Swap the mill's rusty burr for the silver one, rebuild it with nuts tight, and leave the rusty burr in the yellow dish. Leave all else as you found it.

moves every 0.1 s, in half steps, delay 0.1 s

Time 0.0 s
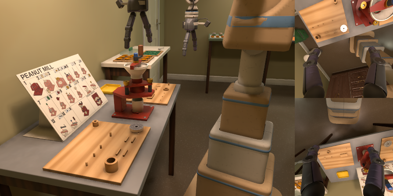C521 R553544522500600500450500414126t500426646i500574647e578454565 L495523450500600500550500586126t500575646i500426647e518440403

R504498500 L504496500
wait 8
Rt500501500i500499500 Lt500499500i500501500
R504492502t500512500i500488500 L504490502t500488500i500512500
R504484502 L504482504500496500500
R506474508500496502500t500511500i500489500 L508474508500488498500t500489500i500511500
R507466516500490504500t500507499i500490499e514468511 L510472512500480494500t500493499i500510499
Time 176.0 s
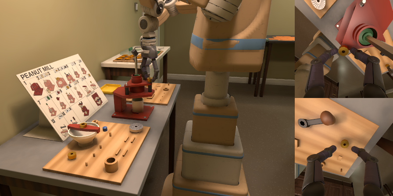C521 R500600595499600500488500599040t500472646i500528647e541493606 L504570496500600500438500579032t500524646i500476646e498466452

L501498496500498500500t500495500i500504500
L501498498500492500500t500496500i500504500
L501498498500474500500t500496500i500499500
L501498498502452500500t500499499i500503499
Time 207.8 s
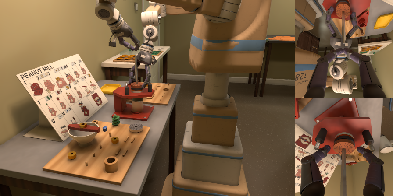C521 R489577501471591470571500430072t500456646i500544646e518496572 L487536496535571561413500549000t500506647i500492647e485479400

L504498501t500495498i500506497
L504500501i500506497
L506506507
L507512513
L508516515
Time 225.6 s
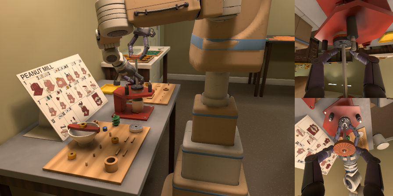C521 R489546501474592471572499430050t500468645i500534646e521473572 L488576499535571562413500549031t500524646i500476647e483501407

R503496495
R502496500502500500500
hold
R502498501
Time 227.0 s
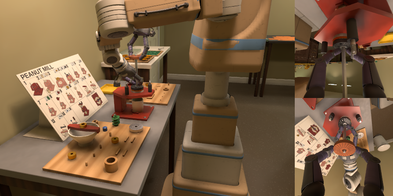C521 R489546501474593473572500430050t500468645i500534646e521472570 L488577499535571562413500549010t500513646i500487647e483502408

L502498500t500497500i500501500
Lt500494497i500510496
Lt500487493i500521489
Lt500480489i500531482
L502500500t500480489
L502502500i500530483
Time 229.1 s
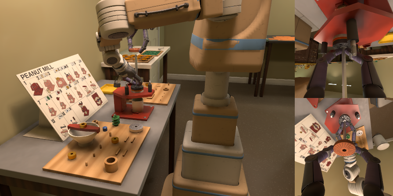C521 R489537501474593473572500430050t500468645i500534646e523467570 L488578499535570562413500549004t500509645i500489646e483502408

R504494501
hold
hold
R501486504e506486501 Lt500485493i500523489
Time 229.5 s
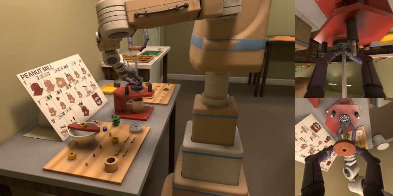C521 R489536501474593473572500430050t500468645i500534646e523466570 L488578499535570562413500549004t500509645i500489646e483502408

R498474509500502500500e511476503 Lt500495498i500508497
R488474528501506498500e515472511 L501500498t500501500i500499500
R476484547501512498500e515480521 L501496496t500503500i500497500
R465494568503516497500 L498488490t500505500i500495500
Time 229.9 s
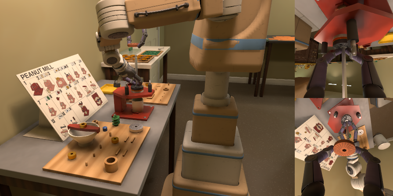C521 R486532506474593475569500427050t500468645i500534646e526461572 L488577499535571562413500549008t500512646i500487646e483502408

R457504585505518495500 L494478485t500512500i500488500
R456516589505520495500 L491468480i500490500
R459530584505520497500 L488466474i500493500
R460542580503518497500 L490470478
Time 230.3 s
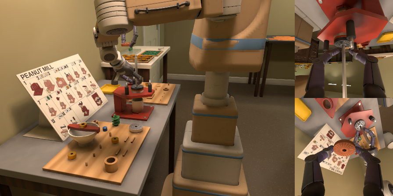C521 R476536524475595482558500418050t500468645i500534646e527464579 L486572494534571562413500549029t500523646i500478646e483498403

R461552577503518497500 L494478483
R464560573503518497500 L498488492
R467562568503516497500
R476566553503512497500 L502498500
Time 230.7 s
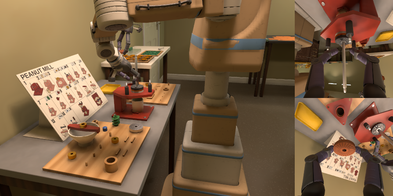C521 R467551542476596487546500411050t500468645i500534646e526472583 L484570492535571562413500549030t500524646i500477646e483497401

R484562537504508499500
R494546516502504500500
R499528504
R504512501
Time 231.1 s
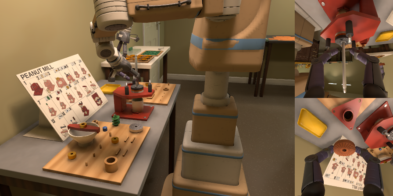C521 R465560545477597489544500410050t500468645i500534646e524479584 L484570492535571562413500549030t500524646i500477646e483497401

R504502499
hold
hold
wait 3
R504494499
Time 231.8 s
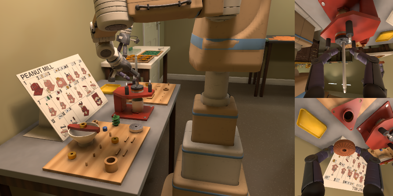C521 R465561545476597489544500410050t500468645i500534646e524479584 L484570492535571562413500549030t500524646i500477646e483497401

hold
hold
hold
L504484499t500513500i500487500
L503470495t500521500i500479500
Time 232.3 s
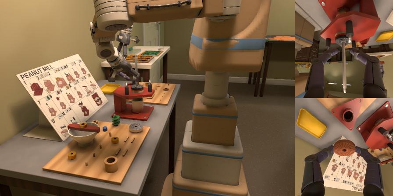C521 R465561545476597489544500410050t500468645i500534646e524479584 L484569492535571562413500549034t500526646i500475646e483496401

L505460478497494503500
L508458459491486504500
L512478433485478506500i500495500
L516504416483472506500
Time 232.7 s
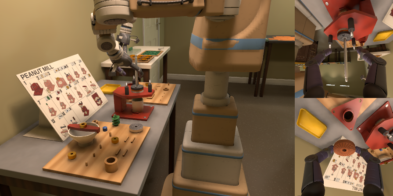C521 R465561545476597489544500410050t500468645i500534646e524479584 L485562486528574561409500542070t500544646i500457646e486491391

L517528409481470507500e527492432
L516544414481472505500
L515558418480472503500
L514568422480474503500
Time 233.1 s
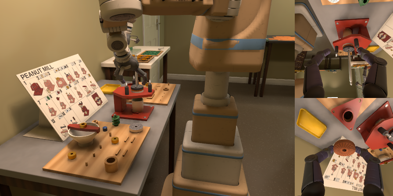C521 R465561545476597489544500410050t500468645i500534646e524479584 L487570467512583555402500521072t500545646i500456647e492492377

L513574427482476502500
L512576433484478502500
L510574448488482501500
L507572463490488502500
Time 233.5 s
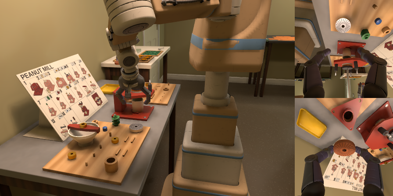C521 R465561545476597489544500410050t500468645i500534646e524479584 L490586451503589545400501504072t500545646i500456647e497499371

L505554480494494501500
L502534493
L502514501
hold
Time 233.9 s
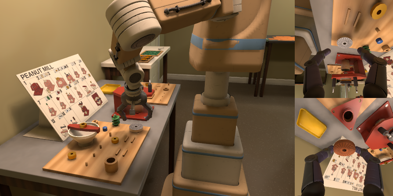C521 R465561545476597489544500410050t500468645i500534646e524479584 L490597447500591542400501500072t500545646i500456647e497504371

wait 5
L502496501
hold
hold
hold
R505496503 L500496502 B500500501
R505496505500502500500 L501496504e491494513 B500500503
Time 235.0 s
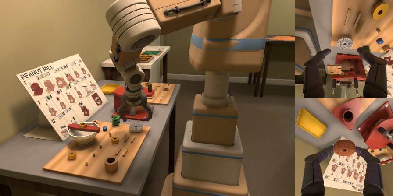C521 R465561545476597489544500410050t500468645i500534646e524479584 L490597448500591542400500500072t500545646i500456647e497504371

R508496508 L500498508500502500500 B500500505
R509498512500502500500t500537485i500446471e506494509 L500498510500504500500 B500500507
R512496516500504500500 L498496511 B500500508
R512496518500504500500 L497496513500504502500 B500500510
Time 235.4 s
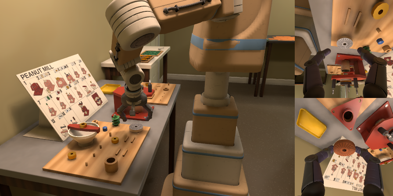C521 R465561545476597489544500410050t500468645i500534646e523478585 L490597448500591542400501500072t500545646i500456647e498503372

R515496519500506500500 L496498517500506502500 B500500512
R515496523500506500500 L496498519500506500500 B500500514
R517496525500506500500 L494498520498506500500 B500500516
R519496527500506500500 L494496522500506500500 B500500517
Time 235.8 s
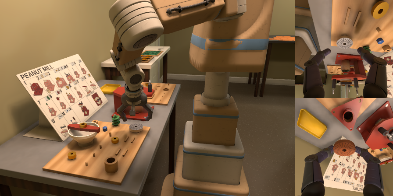C521 R465561545476597489543500410050t500468645i500534646e522478587 L490597448500591542400500500072t500545646i500456647e499503373

R521496529500508500500 L494496523500508500500 B500500519
R521496531500508500500 L494498523500508500500 B500500520
R521496533500508500500 L492498526500508500500 B500500521
R523496533500508500500 L492498527500508500500 B500500522
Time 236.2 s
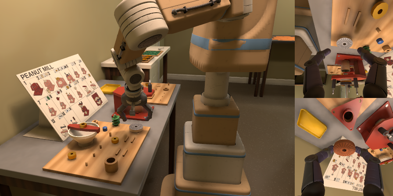C521 R465561545476597489544500410050t500468645i500534646e519478589 L490597448500591542400500500072t500545646i500456647e502503373

R524498535500510500500 L491496529500508500500 B500500522
R524498536500510500500 L491496529500510500500 B500500523
R525496536500508500500 L492498529500510502500 B500500524
R525496536500508500500 L492498529500510502500 B500500524
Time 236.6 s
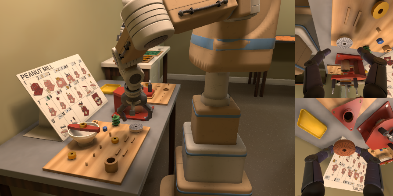C521 R465561545476596489543500410050t500468645i500534646e516479592 L490597448500591542400500500072t500545646i500456647e506504374

R526496537500510500500 L491498528500510500500 B500500524
R525496537500510500500 L491496528500510500500 B500500524
R524496536500510500500 L492496528500508500500 B500500524
R524496536500510500500 L492498530500508500500 B500500524
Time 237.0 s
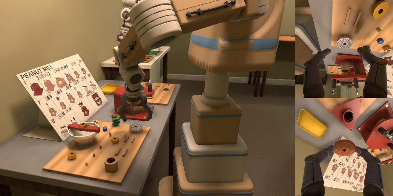C521 R465561546476596489544500410050t500468645i500534646e513480595 L490597448500591542400500500072t500545646i500456647e510504376

R523496535500510498500e519494522 L491498528500510500500 B500500523
R523496535500508498500 L491498528500510502500 B500500523
R522496531500508500500 L492496526500508502500 B500500522
R522496530502508500500 L492496525500508500500 B500500521
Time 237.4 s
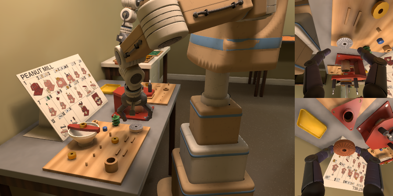C521 R465561545476596488544500410050t500468645i500534646e510479597 L490597448500591542400500500072t500545646i500456647e514504377

R522496528502508500500 L492496523500508500500 B500500520
R521496528500508500500 L494498521500508500500 B500500519
R519496526500508500500 L496498520500506500500 B500500518
R515496522500506500500 L496498518500506500500 B500500515
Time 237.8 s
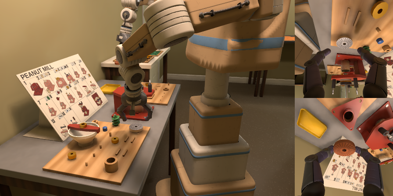C521 R465561545476596489544500410050t500468645i500534646e507480598 L490597448500591542400500500072t500545646i500456647e517504379

R515496518500504500500 L496498516500506500500 B500500514
R514496516500504500500 L498498512 B500500512
R512494514500504500500 L498498510500504502500 B500500511
R510494512500504500500 L498498510 B500500509
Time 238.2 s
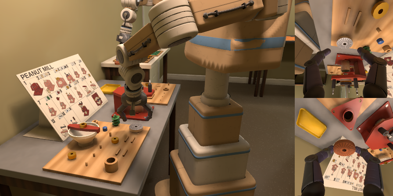C521 R465561545476596488544500410050t500468645i500534646e506481599 L490597448500591542400501499072t500545646i500456647e519504381

R508496510 L499496508502502500500 B500500507
R507496505500502500500 L499496504502502500500 B500500505
R505496503 L502498502500502500500 B500500503
hold
